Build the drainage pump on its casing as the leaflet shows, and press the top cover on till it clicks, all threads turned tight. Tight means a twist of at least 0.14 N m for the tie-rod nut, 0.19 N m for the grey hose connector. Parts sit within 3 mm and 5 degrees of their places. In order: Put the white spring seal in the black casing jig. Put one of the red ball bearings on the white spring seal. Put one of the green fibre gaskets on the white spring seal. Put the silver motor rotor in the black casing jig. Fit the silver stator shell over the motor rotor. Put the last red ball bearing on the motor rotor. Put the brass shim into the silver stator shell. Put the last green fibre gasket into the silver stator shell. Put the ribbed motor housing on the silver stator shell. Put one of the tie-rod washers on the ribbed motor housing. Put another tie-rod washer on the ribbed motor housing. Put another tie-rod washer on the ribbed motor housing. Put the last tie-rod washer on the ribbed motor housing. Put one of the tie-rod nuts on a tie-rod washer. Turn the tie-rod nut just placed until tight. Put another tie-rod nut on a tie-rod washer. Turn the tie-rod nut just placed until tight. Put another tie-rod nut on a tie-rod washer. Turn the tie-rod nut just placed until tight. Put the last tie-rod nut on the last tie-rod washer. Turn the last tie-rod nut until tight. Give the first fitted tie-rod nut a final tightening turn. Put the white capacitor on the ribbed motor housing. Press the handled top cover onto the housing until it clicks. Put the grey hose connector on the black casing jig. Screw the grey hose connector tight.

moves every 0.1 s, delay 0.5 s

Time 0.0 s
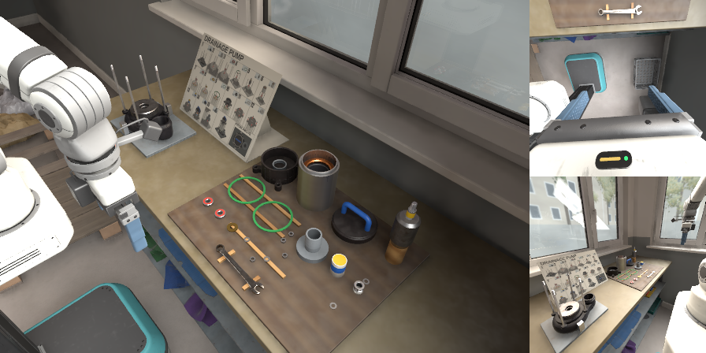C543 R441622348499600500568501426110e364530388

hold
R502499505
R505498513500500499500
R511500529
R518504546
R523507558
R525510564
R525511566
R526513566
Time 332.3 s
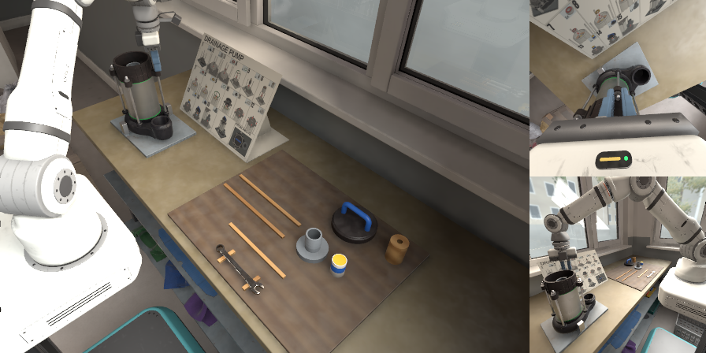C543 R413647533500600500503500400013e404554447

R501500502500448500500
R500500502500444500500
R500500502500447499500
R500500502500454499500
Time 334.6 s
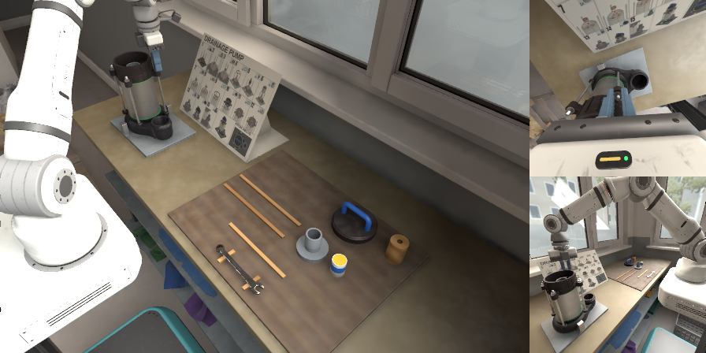C543 R413647534500600500542500409012e404555447

R500499499501525500500
R500499499501521500500
R500499499500515501500
R500499500500510501500
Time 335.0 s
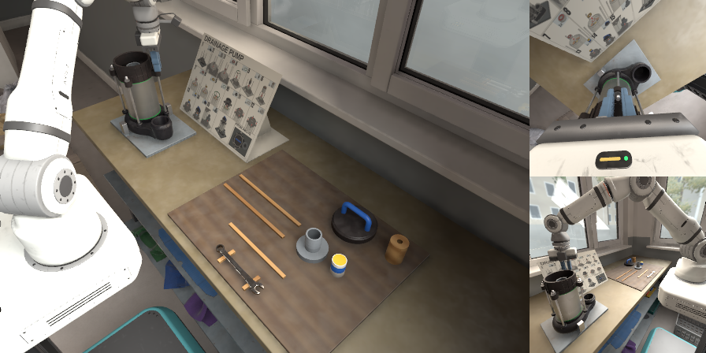C543 R413647533500600500507500400012e404554447

R500499500500509500500
R500499500500509500500
R500500500500497500500
hold
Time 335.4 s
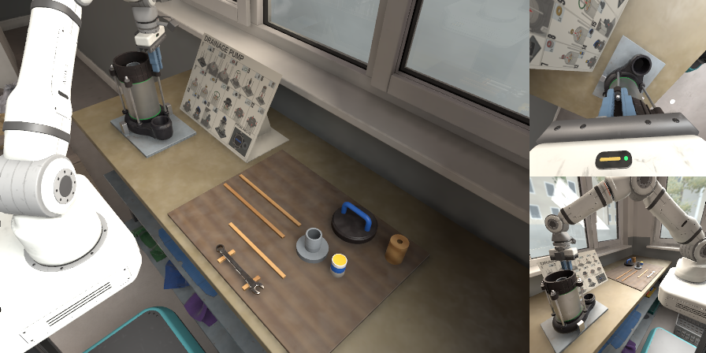C543 R413647533500600500473500404012e404554447

hold
hold
hold
R500499500500507500500
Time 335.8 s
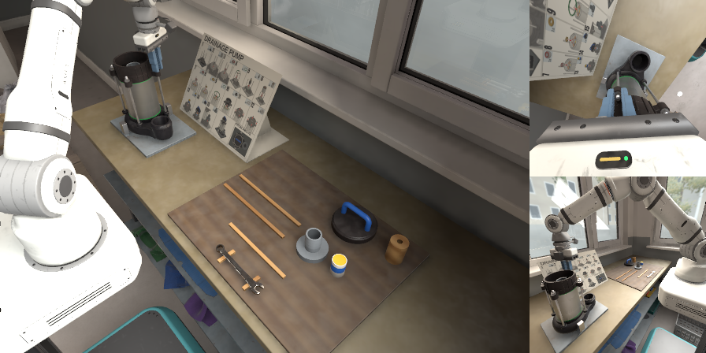C543 R413647533500600500466500406012e404554447

R499499499500514500500
R499499499501517500500
R499499499501517500500
R499499500500511500500
hold
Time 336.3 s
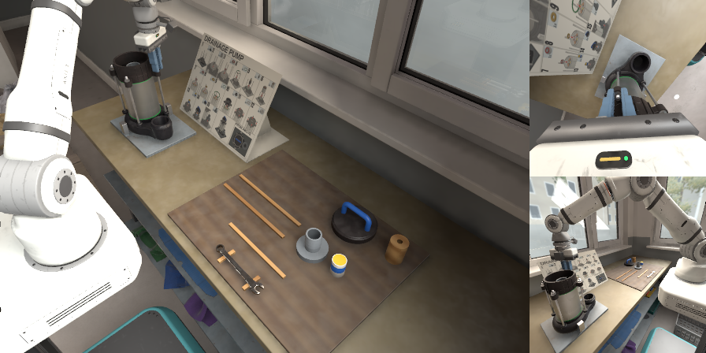C543 R413647533500600500468500405012e404554447

hold
R500499500500501500510
R500499500500501500505
hold
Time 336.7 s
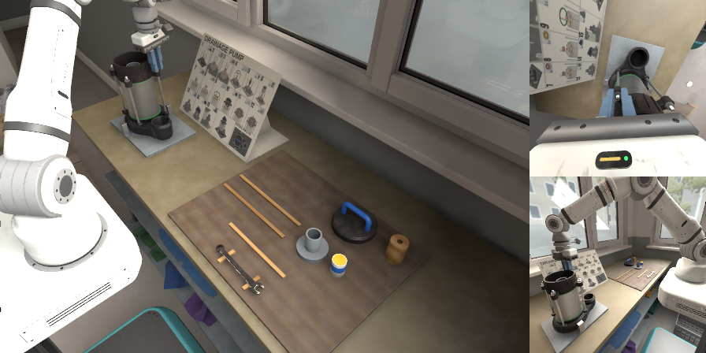C543 R413647532500600500447500415012e404553446

hold
hold
hold
R500491499
R500481499500500500506
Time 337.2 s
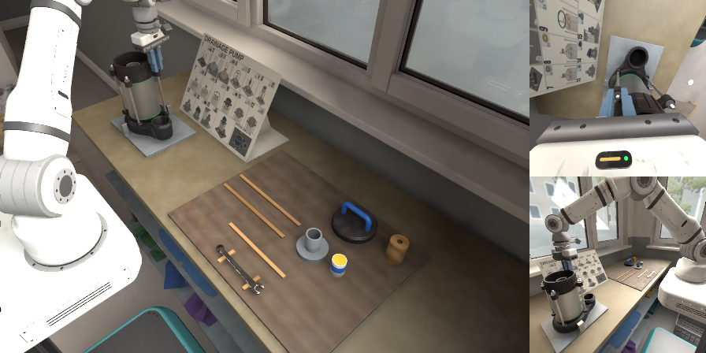C543 R413647532500600500446500416017e404554446

R499468499
R498461499500496500500
R495465496500485500500
R491474492500472500500
R488483489500462500500
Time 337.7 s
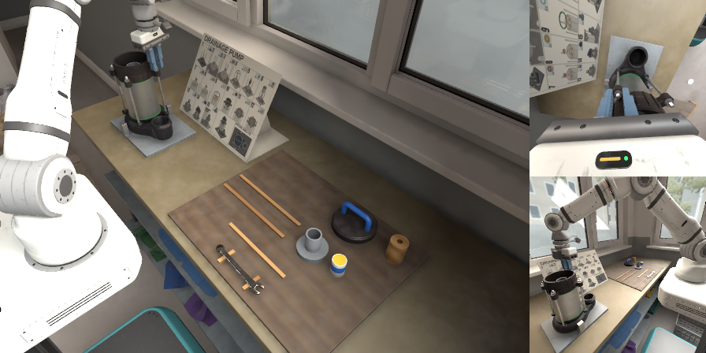C543 R413643532500600500446500416019e404552445

R486489488500456500500
R485494487500453499500
R485498487500453499500
R486500487500453500500
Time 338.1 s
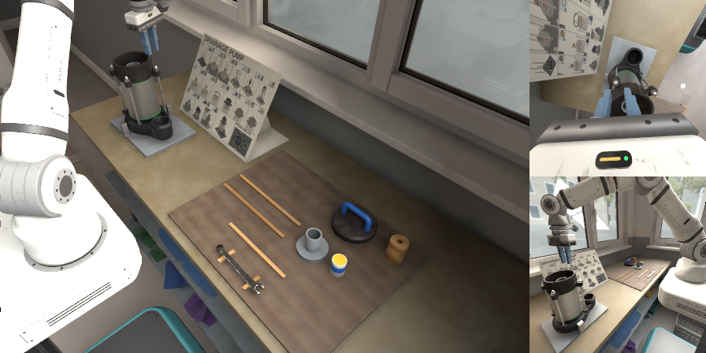C543 R412630531500600500459500409023e403549442

R486502487500453500500
R485504487500453500500
R485506488500453499500
R485509488500453499500
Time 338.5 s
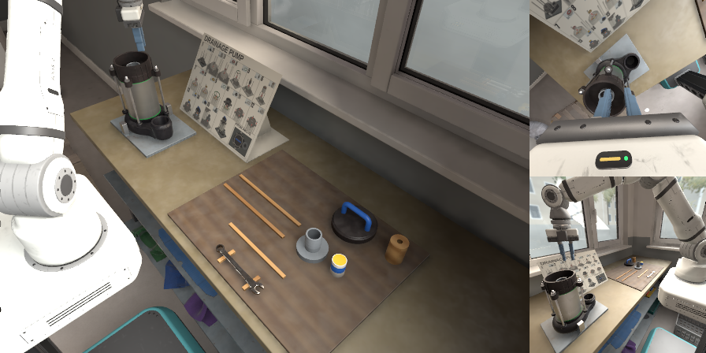C543 R406626526500600500523500403023e400544436

R486512488500454500500
R488517489500458500500
R490522490500465499500
R493528494500478499500
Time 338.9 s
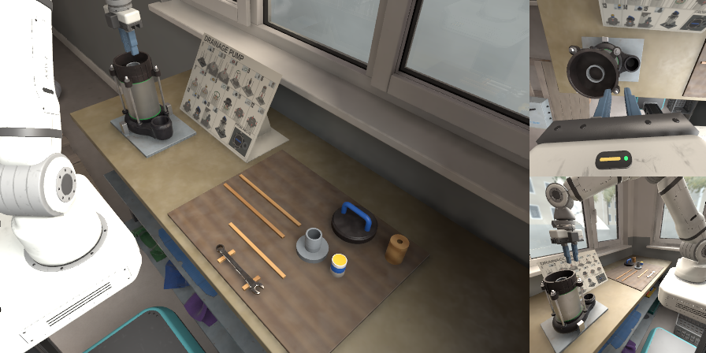C543 R399628520500600500585500448023e397539431

R497530498500491500500
R500525500
R500517500
R500510500
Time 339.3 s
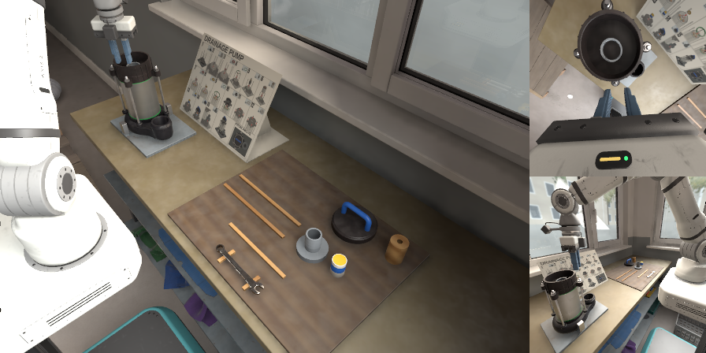C543 R393635515500600500600500507023e395538430

R500505500500500500500
R500502500
hold
R500500500
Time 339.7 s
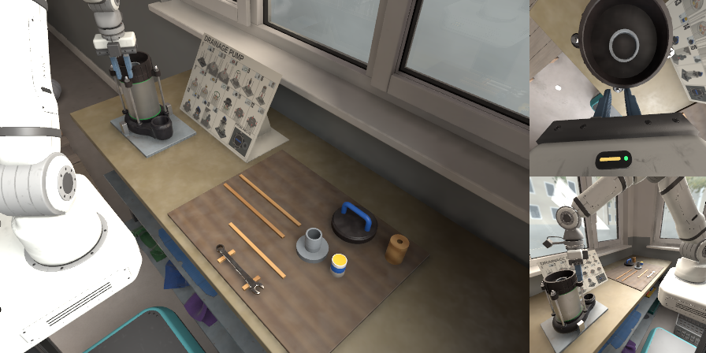C543 R393645515500600500599500515023e394540433

hold
R500500500500497500494
R501500500500481500500
R503500500500466500500
R503500500500474500500
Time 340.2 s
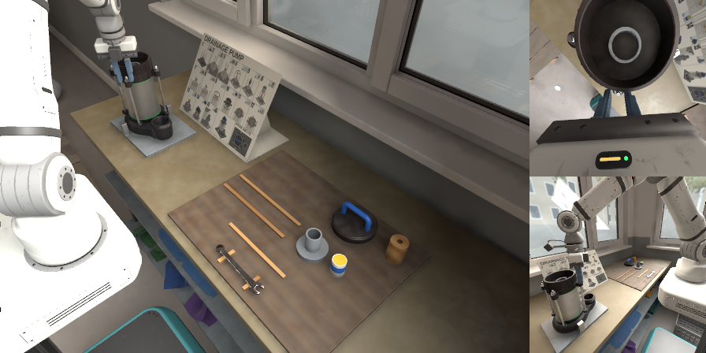C543 R392647514500600500599500515023e394541434

hold
hold
R500500500500500500500
hold
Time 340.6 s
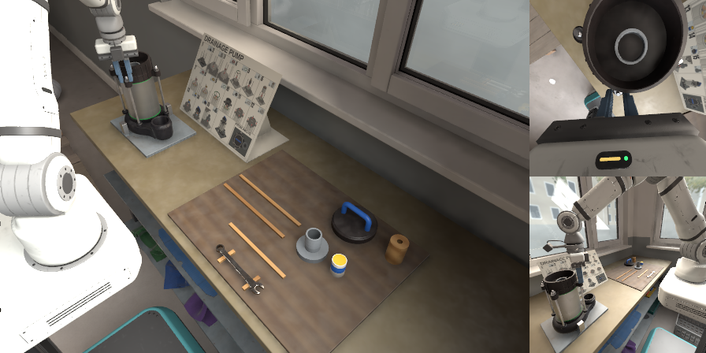C543 R393647515500600500591500541017e395541434

hold
R500499500500500500490
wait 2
R500500500
hold
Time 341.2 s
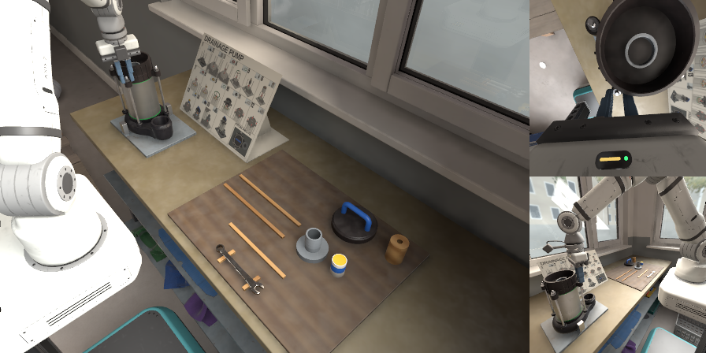C543 R393647515500600500588500548017e395541434

hold
R500500500500506499500
R500500500500516500500
R499500500500522500500
R499500500500524500500
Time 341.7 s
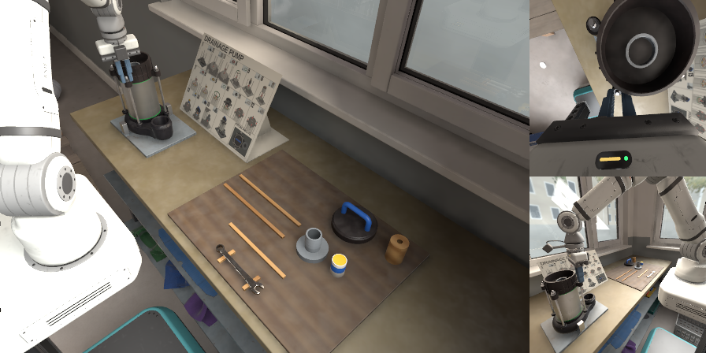C543 R393647515500600500588500548012e395541434

R499500500500525500500
R499500500500525500500
R499500500500525500500
R500500500500525501500
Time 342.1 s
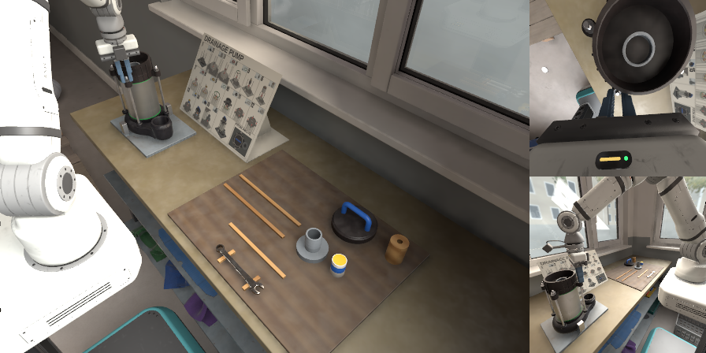C543 R393647515500600500592500539012e395541434

R500500500500525501500
R500500500500525500500
R500500501500525500500
R500500501500525500500
